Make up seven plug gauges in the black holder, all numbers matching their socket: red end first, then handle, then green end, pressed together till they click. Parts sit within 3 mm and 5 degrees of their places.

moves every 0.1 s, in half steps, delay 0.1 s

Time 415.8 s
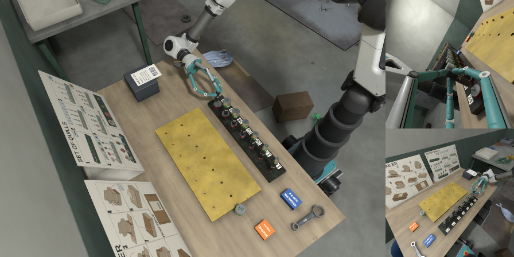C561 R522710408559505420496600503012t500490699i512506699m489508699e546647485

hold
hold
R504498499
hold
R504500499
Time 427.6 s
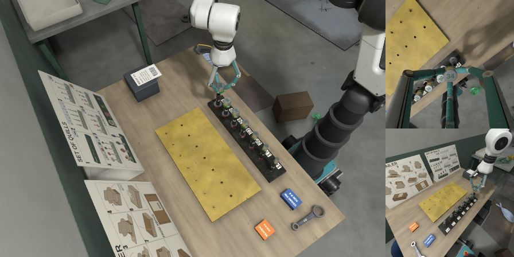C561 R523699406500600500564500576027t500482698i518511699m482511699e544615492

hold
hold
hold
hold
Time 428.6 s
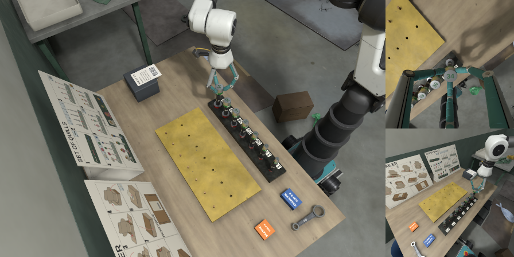C561 R522704408503600501565498576027t500482698i518511699m482511699e543616491

R503512500501500499500t500518494i470485487m530485487
R504512499
R503512500
R503512500
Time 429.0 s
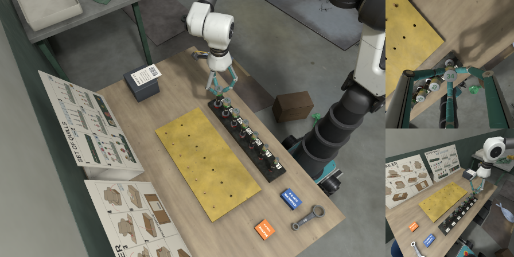C561 R522707408504600501565497576027t500481698i518511699m482511699e542616490

R503514500
R503516500
R503518500
R503520500
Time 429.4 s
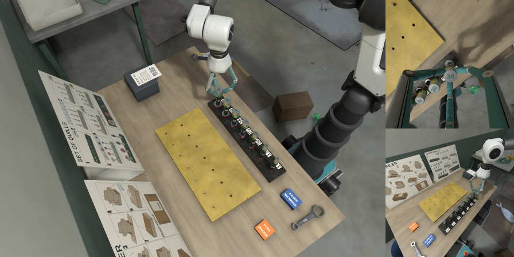C561 R522708408503600501565497576027t500482698i518511699m482511699e542616490

R503522500
R501492499
hold
hold
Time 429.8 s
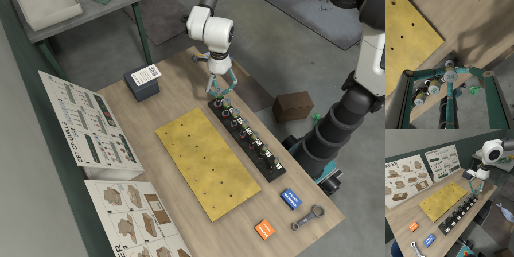C561 R522709408503600502565497576027t500482698i518511699m482511699e542617490

hold
hold
hold
hold
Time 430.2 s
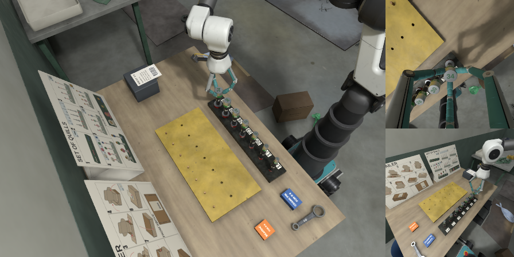C561 R522709408504600501565497576027t500482698i518511699m482511699e542617490

Rt500510498i481491494m518491494
R504494499t500502499i497498499m503498499
Rt500499500i501500500m499500500
Ri501501500m499501500
R503494500t500499500i501501500m499501500
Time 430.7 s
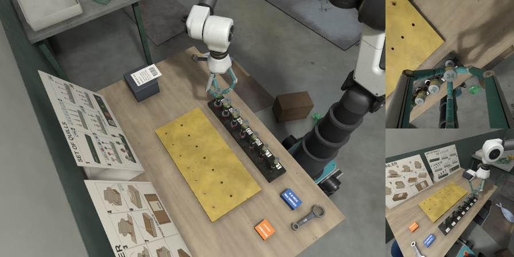C561 R522708408504600501565497576031t500480698i520512699m480512700e542617490

Rt500498500i502501500m499501500
Rt500497500i502502500m498502500
Ri502501500
Rt500498500
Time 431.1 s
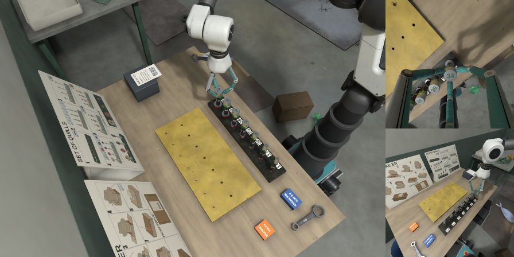C561 R522708408504600501565497576037t500477698i522514700m478514700e542616490

R504494499t500498501m499500500
R504488499t500497501i501500500m499500500
R504480499
R503472500t500498500m499500500
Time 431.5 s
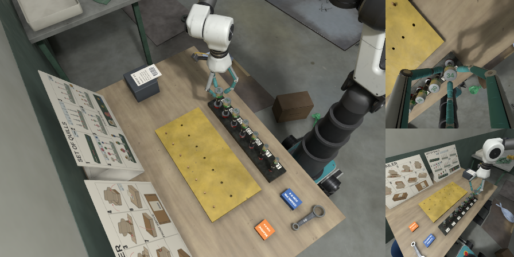C561 R522707408503600501565497576040t500474699i523514700m477514700e542616490

R503456500t500494500i504502500m495502500
R501432499i505502500
R503420497i504502500
R503422497t500494500i506503500m494503500
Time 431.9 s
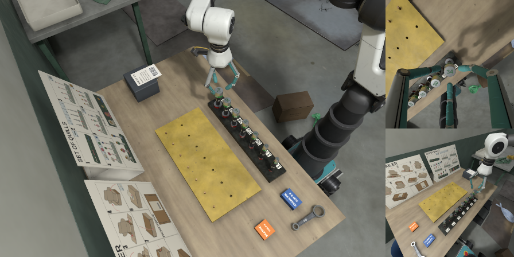C561 R522698408503600501565497576051t500468699i528516700m473516700e543615491

R504442499i505503500
R503464500
hold
hold
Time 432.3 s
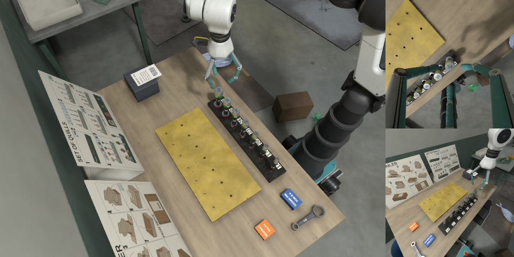C561 R522691408503600501565497576061t500463699i532518700m468518700e544614492

hold
hold
hold
hold
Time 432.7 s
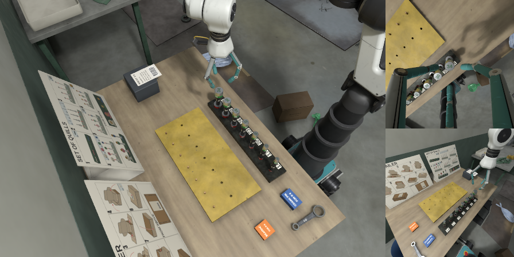C561 R522691408504600501565497576061t500463699i532519700m468518700e544614492

hold
hold
hold
hold
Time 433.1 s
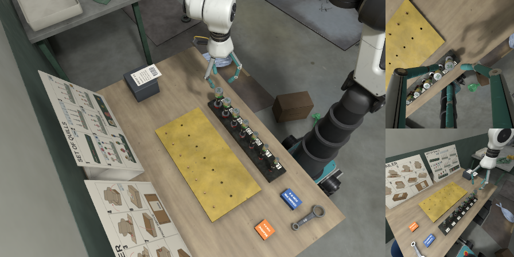C561 R522691408504600501565497576061t500463699i532519700m468518700e544614492

done
